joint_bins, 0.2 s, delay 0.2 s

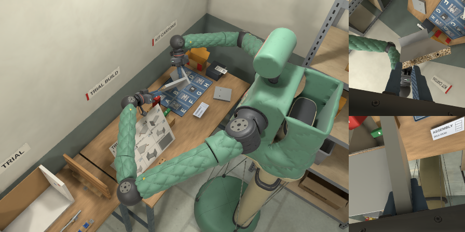R joints 46 51 -49 118 -79 99 78, 587 -192 1190, -40 37 -84, -33 -91 -25, 16. L joints 63 51 -76 113 -41 51 132, 626 39 1241, -31 -90 -30, 88 -16 -45, 18. Torso joints 935. Base. Camera 39 1030 2596, 25 -53 -81, -88 -47 4

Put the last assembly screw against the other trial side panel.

128 128 128 128 128 128 128 0 132 140 121 137 104 133 124 42 128 128 128 128
